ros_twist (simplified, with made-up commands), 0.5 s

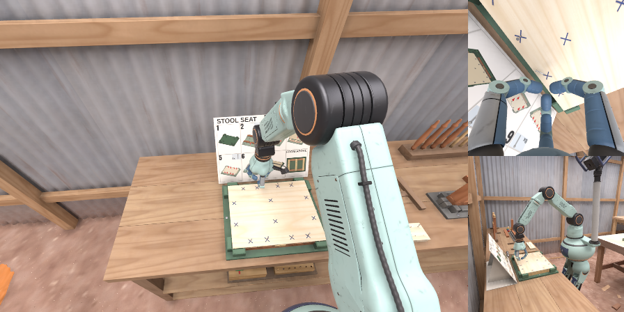R 523 59 873, 0 0 -100, -47 88 0, 13, tips 0 -15 133, 13 8 133, -12 8 133. Base. Head -5 48. Camera 47 203 1564, 67 -6 -74, -9 -100 0

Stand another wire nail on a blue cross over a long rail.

twist: {linear: {x: 0.003, y: -0.005, z: 0.000}, angular: {x: -0.01, y: 0.00, z: -1.28}}
gripper: {position: 0.013}
thumb: {thumb_x: 0.000, thumb_y: 0.000, thumb_z: 0.000}
index: {index_x: 0.000, index_y: 0.000, index_z: 0.000}
middle: {middle_x: 0.000, middle_y: 0.000, middle_z: 0.000}
cmd_vel: {linear: {x: 0.000, y: 0.000}, angular: {z: 0.000}}
head: {pan: 0.00, tilt: 0.00}
